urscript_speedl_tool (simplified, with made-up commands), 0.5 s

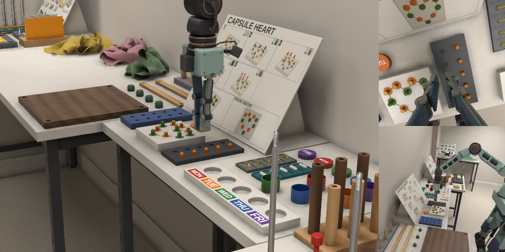R 30 466 1425, 0 100 0, 46 0 -89, 16. Base. Camera 535, 0 32 95, 100 0 0

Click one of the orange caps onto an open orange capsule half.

speedl(in_tool([0.083, 0.087, 0.015, 0.00, 0.00, 0.00]), a=5)
rq_move(226)
set_base([0.000, 0.000, 0.000])
